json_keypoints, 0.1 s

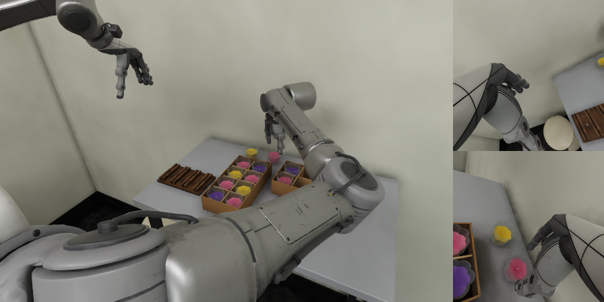R 807 -237 870, 0 0 -100, 81 59 0, 39, tips 12 13 134, 16 88 136, 7 47 80, -11 44 71. L 631 134 1114, 0 0 -100, -100 0 0, 104, tips 9 10 133, 25 -112 135, 6 -113 135, -11 -113 131. Base. Camera 13 -375 1339, 80 31 -52, 33 -94 -6
{"right": {"points": [807.8, -236.9, 990.3, 783.8, -254.2, 870.4, 831.0, -219.5, 870.3], "thumb": [12.4, 12.9, 133.8], "index": [16.2, 88.4, 135.6], "middle": [7.1, 47.0, 80.4], "ring": [-10.7, 43.7, 71.1]}, "left": {"points": [630.7, 133.5, 1234.4, 568.7, 133.7, 1114.5, 692.4, 133.7, 1114.3], "thumb": [8.8, 9.9, 133.1], "index": [24.9, -112.5, 134.8], "middle": [6.5, -112.6, 135.3], "ring": [-11.4, -113.2, 131.3]}, "base": [0.0, 0.0, 0.000]}

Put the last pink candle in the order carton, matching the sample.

{"right": {"points": [807.8, -236.2, 980.2, 785.3, -252.4, 860.3, 829.6, -220.0, 860.1], "thumb": [12.4, 15.4, 133.8], "index": [16.2, 84.4, 135.6], "middle": [7.1, 47.0, 80.1], "ring": [-10.6, 43.9, 70.6]}, "left": {"points": [630.8, 133.6, 1234.2, 568.8, 133.8, 1114.3, 692.5, 133.6, 1114.1]}}
